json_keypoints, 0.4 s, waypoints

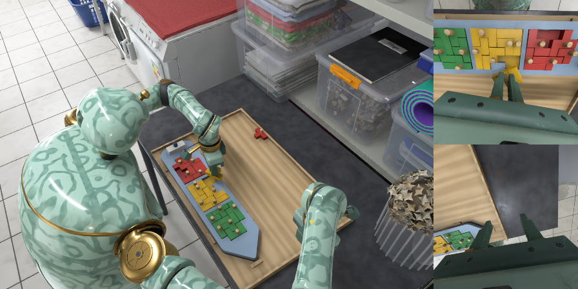R 490 -356 166, -1 0 -100, -7 -100 0, 60. L 433 41 105, 0 -1 -100, 21 98 -1, 10. Base. Camera 131 -606 1014, 30 60 -74, 85 -52 -7
{"right": {"points": [490.9, -356.8, 285.6, 492.3, -316.4, 165.7, 487.1, -396.4, 165.5]}, "left": {"points": [432.9, 41.5, 224.8, 436.4, 55.5, 104.7, 430.0, 25.9, 104.9]}, "base": [0.0, 0.0, 0.000]}

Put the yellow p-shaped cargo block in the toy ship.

{"right": {"points": [489.8, -355.6, 285.7, 491.7, -315.5, 165.7, 487.4, -395.5, 165.7]}, "left": {"points": [414.0, 49.1, 214.4, 419.2, 56.3, 94.3, 407.0, 40.2, 94.5]}, "base": [0.0, 0.2, 0.000]}
